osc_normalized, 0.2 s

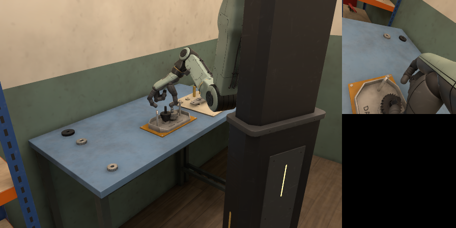R 490 84 89, -12 6 -99, 42 91 0, 33, tips 21 20 132, 21 93 134, 8 53 81, -13 50 73. Base. Camera -642 552 593, 83 -37 -40, -42 -91 -2

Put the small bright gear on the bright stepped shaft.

[0.002, 0.230, 0.061, -0.004, 0.009, -0.044, 0.42, 0.000, 0.000, 0.000, 0.000, 0.000, 0.000, 0.000, -0.001, 0.035, 0.000, -0.001, 0.020, 0.000, 0.000, 0.000]
